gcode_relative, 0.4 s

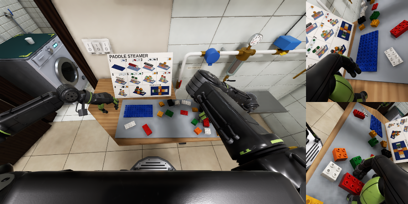R 372 -329 30, 0 0 -100, 15 99 0, 41, tips 15 19 124, 24 75 125, 6 74 125, -10 40 66, -21 39 60. L 412 246 101, 1 1 -100, -55 83 0, 41, tips 15 -19 124, 24 -75 125, 6 -75 125, -10 -40 66, -21 -39 59. Base. Head 0 54. Camera 96 1 609, 59 0 -81, 0 -100 0

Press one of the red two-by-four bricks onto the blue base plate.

T1 G91 G1 X-0.1 Y-0.1 Z-0.5 A0.0 B0.0 C0.0 S19.9
T1 M100 (thumb) 0.1 12.0 0.0
T1 M100 (index) 0.0 -10.8 0.0
T1 M100 (middle) 0.0 -11.8 0.0
T2 G91 G1 X0.0 Y0.0 Z0.0 A0.0 B0.0 C0.0 S40.5
